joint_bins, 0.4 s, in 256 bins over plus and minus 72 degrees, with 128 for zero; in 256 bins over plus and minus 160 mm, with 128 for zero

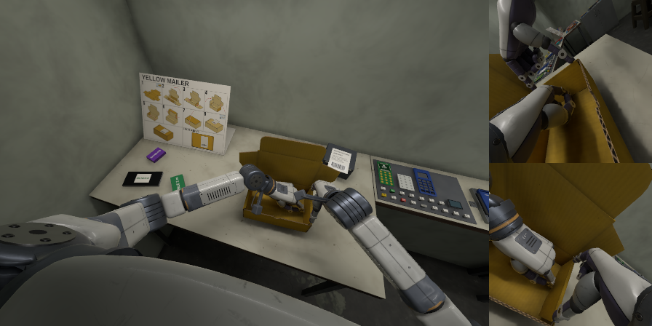R joints 19 31 -45 121 11 -82 51, 464 -104 947, 0 6 -100, 100 7 1, 74, tips 14 -15 122, 14 105 124, 7 44 74, -10 40 66, -22 39 59. L joints 28 22 -55 89 66 -47 -41, 461 -37 863, 5 -22 -98, -20 95 -22, 0, tips 32 -78 94, 26 -97 125, 5 -40 64, -10 -38 59, -22 -37 54. Torso joints 829. Head 18 52. Camera 116 26 1534, 59 19 -79, 31 -95 0

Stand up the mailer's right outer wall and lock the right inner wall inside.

128 128 128 128 128 128 128 155 129 129 128 128 128 128 128 128 128 128 128 128 128 128 128 128 128 128 128 128 128 128 1 128 128 128 129 123 126 128 128 128 128 128 128 128 128 128 128 128 128
